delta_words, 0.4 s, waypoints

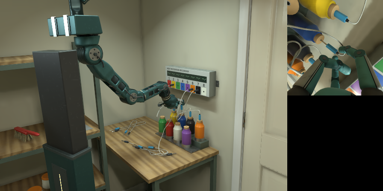R 234 502 1639, 68 44 58, 34 -90 28, 29, tips 0 29 106, 17 10 152, -17 10 152. Base. Camera 755, -1 25 97, 100 5 0

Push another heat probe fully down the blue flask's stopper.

R right 3 up 5 away 3 tipaway 0 close 1t500500501i500500500m500500500 B500500500
